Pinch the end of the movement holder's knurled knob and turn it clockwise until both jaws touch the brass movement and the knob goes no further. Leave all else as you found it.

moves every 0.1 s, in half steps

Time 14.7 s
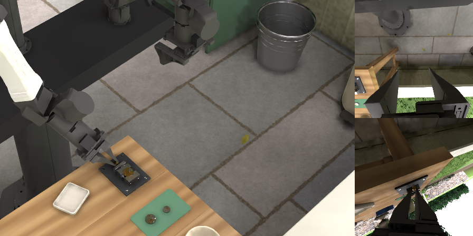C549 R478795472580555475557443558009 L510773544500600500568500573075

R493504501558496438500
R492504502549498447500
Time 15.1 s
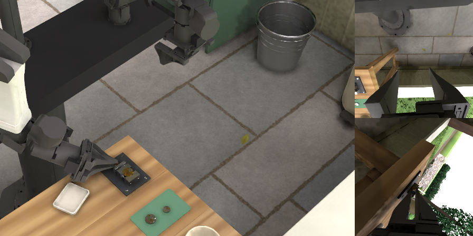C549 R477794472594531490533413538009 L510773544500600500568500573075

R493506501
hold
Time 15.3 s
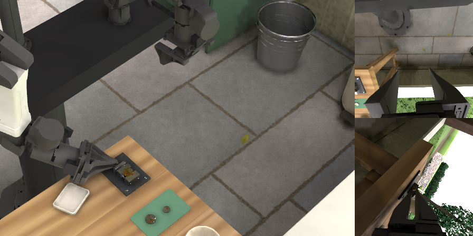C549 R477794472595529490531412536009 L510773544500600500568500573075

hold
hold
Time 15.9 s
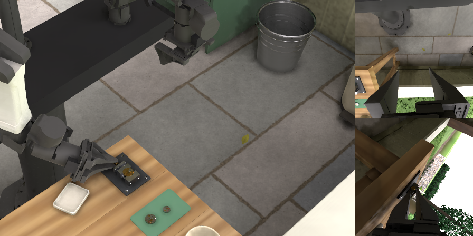C549 R478793473594533489535416542019 L510773544500600500568500573075

R514494499453504549500
R512500495442506560500
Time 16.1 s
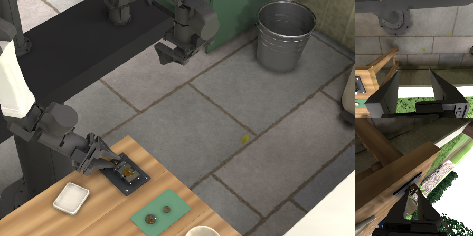C549 R479794473586548481550432553020 L510773544500600500568500573075

R508500493436504563500
R502504492436504563500
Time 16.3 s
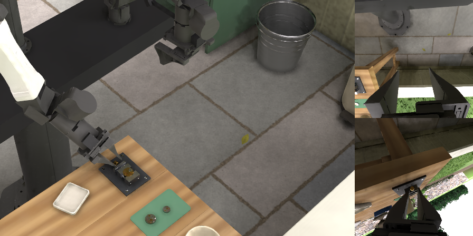C549 R479795473574560470562456565020 L510773544500600500568500573075

R498508492437504566500
R495510493437504566500
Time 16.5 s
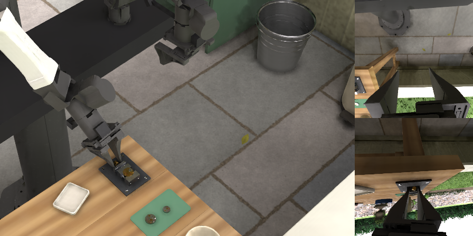C549 R479795472558568455570486570020 L510773544500600500568500573075

R496508498437502566500
R497506501437502566495
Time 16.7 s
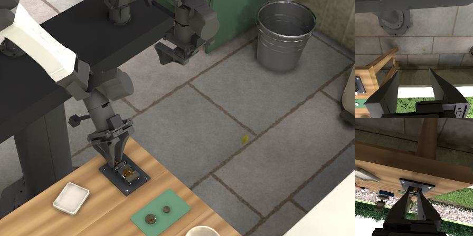C549 R478796472546569444571508570020 L510773544500600500568500573075

R499504502438502564500
R497506501444502556500
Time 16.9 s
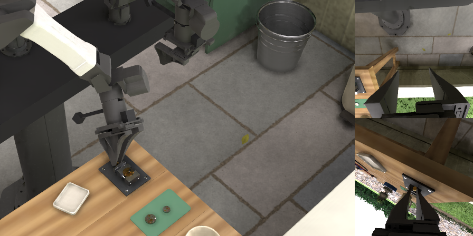C549 R478796472528563427565543562015 L510773544500600500568500573075

R496506500457500545500
R497504501473500529500
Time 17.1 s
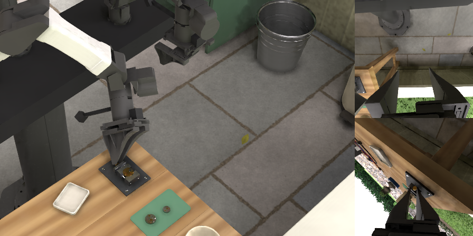C549 R478796473522557421560556557015 L510773544500600500568500573075

R497506501485500515500
hold
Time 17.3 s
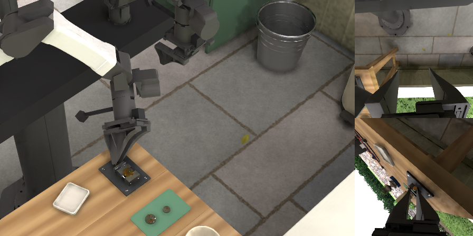C549 R478797473519554418557562554015 L510773544500600500568500573075

hold
R499504497497500501495
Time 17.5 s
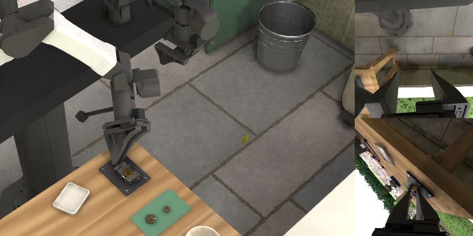C549 R478797473519555419557561554011 L510773544500600500568500573075

hold
R496502498495500504497
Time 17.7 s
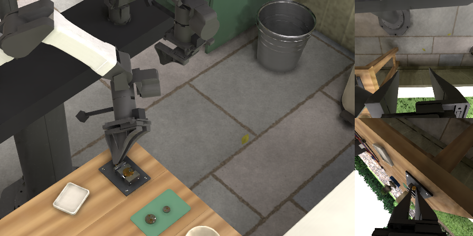C549 R478797473519555419557561555009 L510773544500600500568500573075

hold
R497502494497500501500
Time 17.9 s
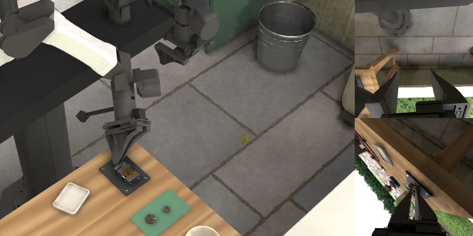C549 R478797473518555419557561554009 L510773544500600500568500573075

R499496493510500485500
R501492494526500469500
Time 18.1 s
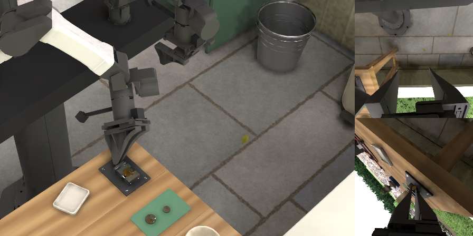C549 R478796472522557421560556557009 L510773544500600500568500573075

R504490493545498451500
R506488494555498441500
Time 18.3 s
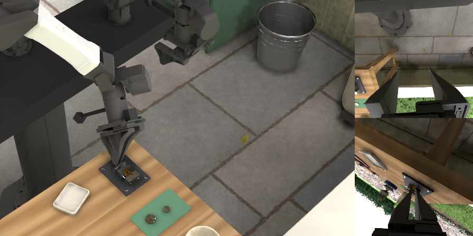C549 R479796472533564431568535565009 L510773544500600500568500573075

R506488494561498433500
R507486495560498432500
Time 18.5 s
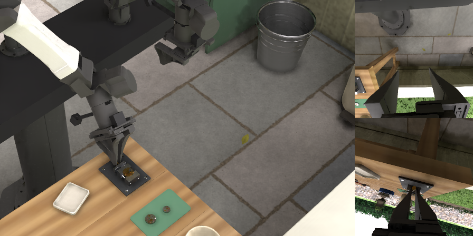C549 R479795472548568445572505569009 L510773544500600500568500573075

R505486496560498432500
R505488496559498434500
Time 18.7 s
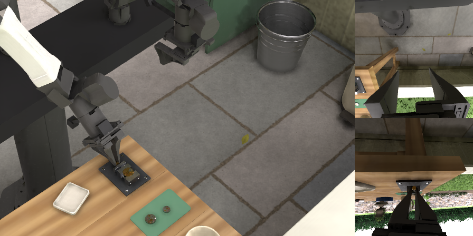C549 R479795472563566459569476568009 L510773544500600500568500573075

R499496497558496436500
R496504498559496437500
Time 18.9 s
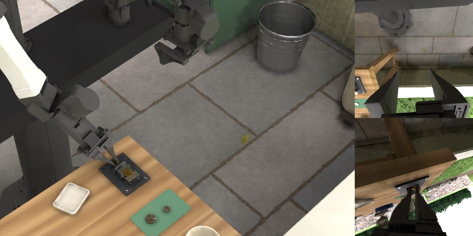C549 R478795471577557472561449561009 L510773544500600500568500573075

R493506501559496437500
R492504502558496440500
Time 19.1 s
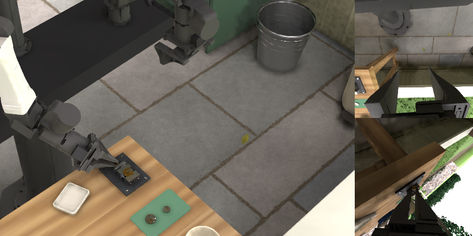C549 R478794472588544483546426549009 L510773544500600500568500573075

R492506502544498456500
R493506501528498474504
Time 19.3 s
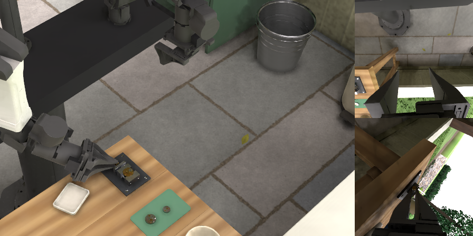C549 R477794472594532489534414539009 L510773544500600500568500573075

R494506499515500490500
hold
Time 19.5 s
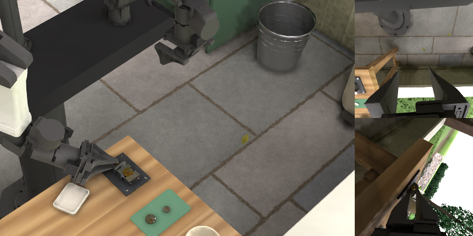C549 R477794472595530490531412536013 L510773544500600500568500573075

hold
R495508502501500503500
R502502501490500510500
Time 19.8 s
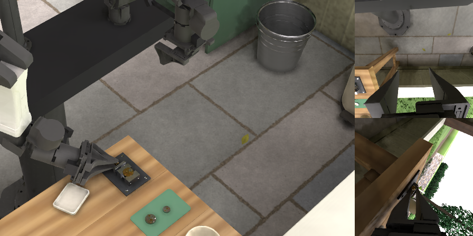C549 R477794472595530490531412537013 L510773544500600500568500573075

R507498499477502522507
R512496499460504540500
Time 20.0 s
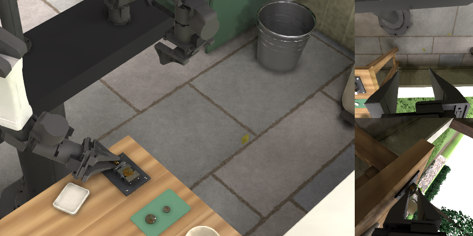C549 R478793473592537487538419544020 L510773544500600500568500573075

R511500497447506555500
R509500496439504562500
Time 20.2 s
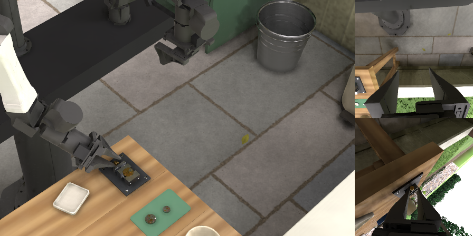C549 R479794473583551478554437556020 L510773544500600500568500573075

R506502494436504563500
R500506496436502563500
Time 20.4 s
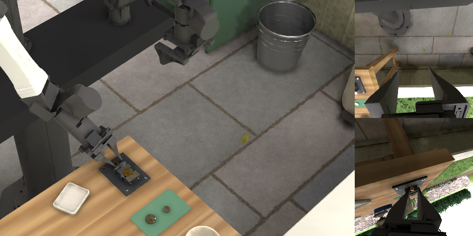C549 R479795473570563466565463566020 L510773544500600500568500573075

R494512494436502568500
R497510496436502568500
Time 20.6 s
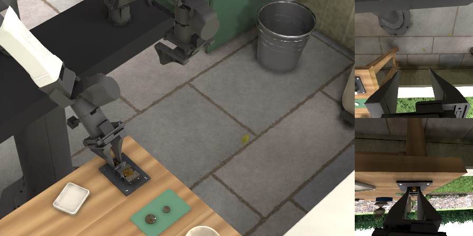C549 R479796472554569451571494570020 L510773544500600500568500573075

R498506499437502566495
R497504501438502564500
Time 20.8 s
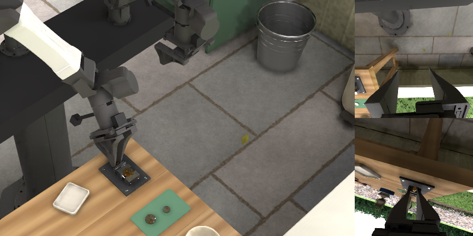C549 R479796472543568441571516569016 L510773544500600500568500573075

R495504502439502562500
R497504501450500550500
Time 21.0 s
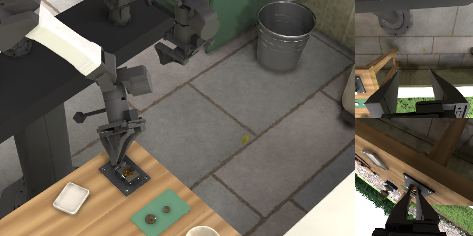C549 R478796473525560424563549560015 L510773544500600500568500573075

R496504500465500536500
R497504501481500519500
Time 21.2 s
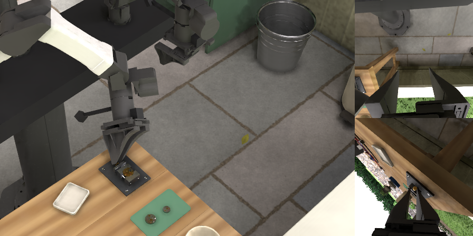C549 R478796473520555419558560555015 L510773544500600500568500573075

hold
hold
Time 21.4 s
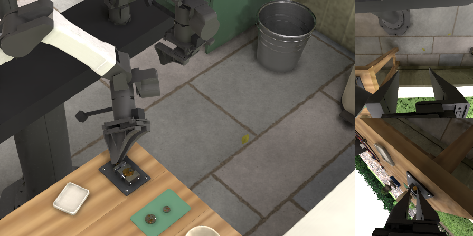C549 R478796473519555418557562554015 L510773544500600500568500573075

R501504498496500503495
hold
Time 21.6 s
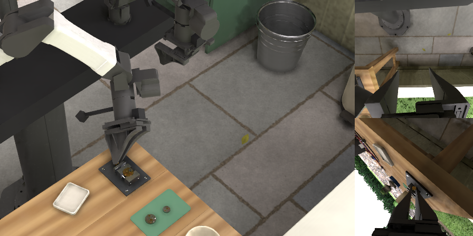C549 R478797473519555419557562555010 L510773544500600500568500573075

R498502495496500503497
hold
R496500498498500499500
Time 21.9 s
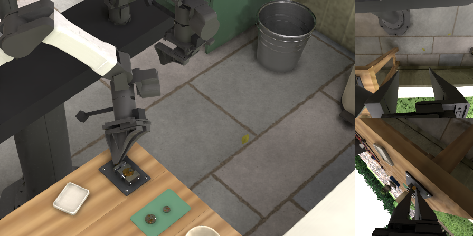C549 R478797473519555419557562555009 L510773544500600500568500573075

R500496496512500486500
R501492494529500468500
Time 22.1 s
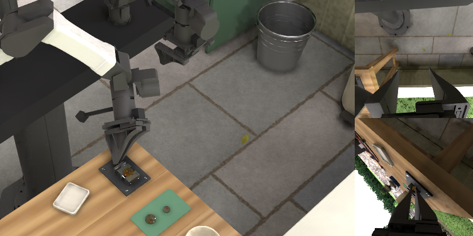C549 R478797473520556420559559556009 L510773544500600500568500573075

R505490496546500450500
R505490496556498439500
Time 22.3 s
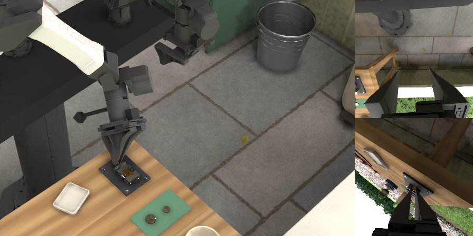C549 R478796472530563428566541563009 L510773544500600500568500573075

R506488497559498434500
R506486497561498430500
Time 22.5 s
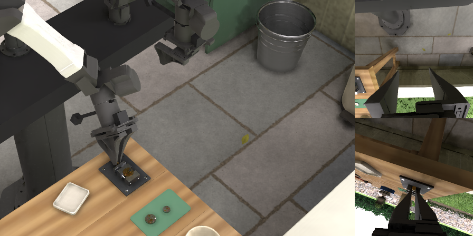C549 R479796472544568441571513569009 L510773544500600500568500573075

R506486497560498432500
R505488498559498434500
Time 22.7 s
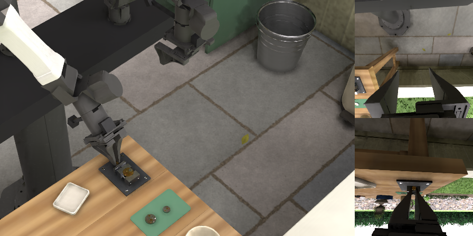C549 R479795472560567455570483569009 L510773544500600500568500573075

R501496498559498437500
R497502501562498436500
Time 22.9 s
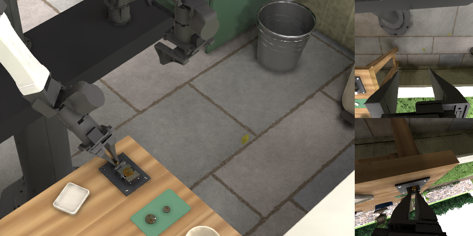C549 R478795472573560468563456564009 L510773544500600500568500573075

R493504501561498438500
R492504502558496440500
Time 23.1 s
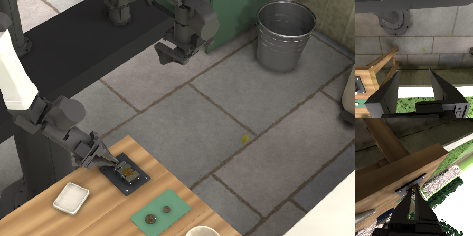C549 R478795472586548480550431553009 L510773544500600500568500573075

R489504503544498456500
R491504504528498474504
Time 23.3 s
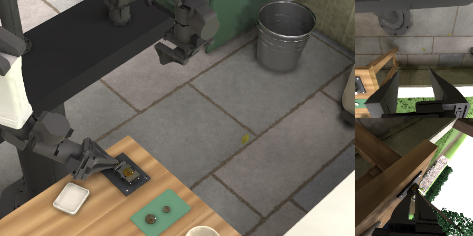C549 R477794472593534489536416541009 L510773544500600500568500573075

R491506500515500490500
R495508502505500498500
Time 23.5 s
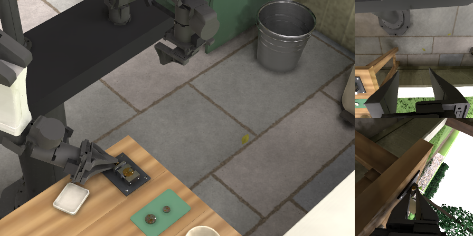C549 R477794472595530490531412537013 L510773544500600500568500573075

R502502501493500510500
R507498499477502522507
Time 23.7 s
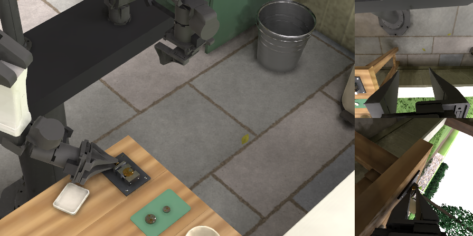C549 R477794472595531490532413538013 L510773544500600500568500573075

R512496499460504540500
R513500498447504555500
